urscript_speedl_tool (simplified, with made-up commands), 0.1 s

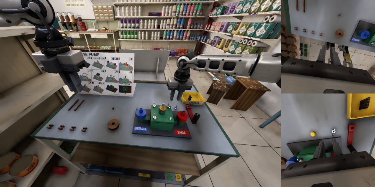R 194 347 401, 0 100 0, 100 0 0, 27. L -230 189 275, 0 100 1, 100 0 -8, 16. Base. Head -3 38. Camera 451, 0 62 79, 100 0 0

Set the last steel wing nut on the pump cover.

right: speedl(in_tool([0.022, 0.083, 0.134, 0.00, -0.02, 0.03]), a=5)
right: rq_move(192)
left: speedl(in_tool([0.000, 0.000, 0.000, 0.00, 0.00, 0.00]), a=5)
left: rq_move(218)
set_base([0.000, 0.000, 0.00])
set_head([0.00, 0.00])
